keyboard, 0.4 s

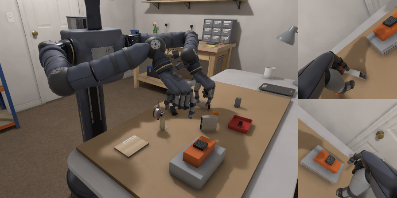R 101 307 583, -4 100 -4, 75 0 -66, 51, tips 15 1 124, 15 92 125, 6 44 74, -10 41 66, -22 39 59. L 248 381 812, 0 100 0, -75 0 67, 16, tips 15 -25 124, 15 -69 126, 6 -43 74, -10 -40 66, -21 -39 60. Base. Camera 1282, 0 41 91, 100 -1 0

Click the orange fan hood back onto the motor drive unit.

esc
